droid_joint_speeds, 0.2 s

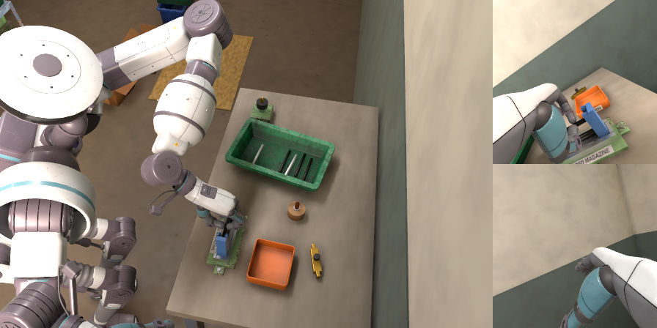R joints 22 53 83 144 56 -95 76, 404 -606 328, 85 5 -53, 27 -90 35, 119, tips 21 -14 152, 30 130 154, 6 130 155. L joints 147 9 -99 129 54 -85 110, 531 -216 82, 21 -7 -98, -93 30 -22, 0, tips 24 -45 133, 28 -70 135, 9 -56 79. Torso joints 286. Base. Camera 488 -842 1122, 10 62 -78, 99 -15 0

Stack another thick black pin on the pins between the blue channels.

[0.00, 0.00, 0.01, 0.00, 0.01, 0.00, 0.00, 0.00, 0.000, 0.000, 0.000, 0.000, 0.000, 0.000, 0.000, 0.000, 0.000, -0.13, -0.05, -0.14, 0.02, -0.20, -0.02, 0.10, 1.00, 0.000, 0.000, 0.000, 0.000, 0.000, 0.000, 0.000, 0.000, 0.000, -0.001, 0.000, 0.000, 0.00]
